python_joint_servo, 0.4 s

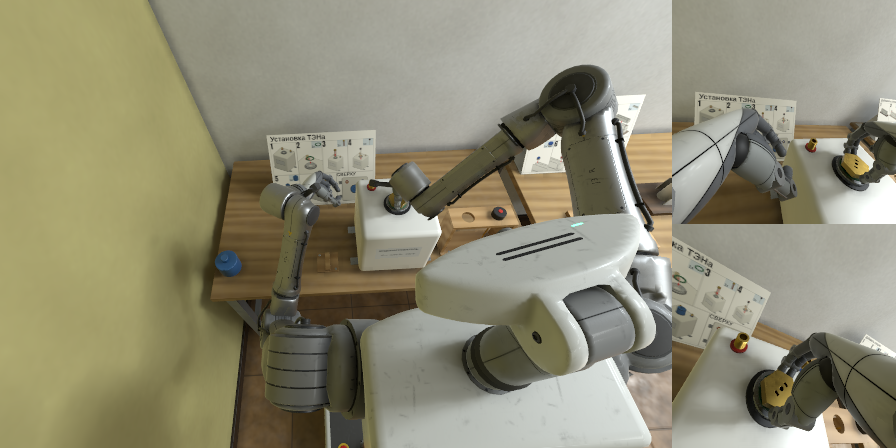R joints 107 32 -120 120 55 -69 143, 597 -32 296, 0 0 -100, 93 -36 0, 50, tips 13 16 134, 26 82 135, 7 83 135, -11 46 60. L joints 18 16 -2 130 41 -89 52, 584 158 343, 2 -71 -70, -100 -6 3, 6, tips 17 -34 122, 19 -67 124, 7 -47 80, -11 -43 71. Torso joints 794. Base. Camera 2 185 1088, 54 -1 -84, -6 -100 -2
right.servo_j([1.868, 0.562, -2.102, 2.096, 0.966, -1.206, 2.502])
right.gripper.move(0.050)
right.move_thumb(0.013, 0.016, 0.134)
right.move_index(0.026, 0.082, 0.135)
right.move_middle(0.007, 0.083, 0.135)
right.move_ring(-0.011, 0.046, 0.060)
left.servo_j([0.308, 0.285, -0.033, 2.261, 0.715, -1.554, 0.903])
left.gripper.move(0.006)
left.move_thumb(0.017, -0.034, 0.122)
left.move_index(0.019, -0.067, 0.124)
left.move_middle(0.007, -0.047, 0.080)
left.move_ring(-0.011, -0.043, 0.071)
torso.move(0.794)
base.move(0.000, 0.000, 0.000)

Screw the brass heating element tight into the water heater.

right.servo_j([1.865, 0.572, -2.109, 2.105, 0.932, -1.187, 2.474])
right.gripper.move(0.055)
right.move_thumb(0.013, 0.013, 0.134)
right.move_index(0.026, 0.085, 0.135)
right.move_middle(0.008, 0.086, 0.135)
left.gripper.move(0.007)
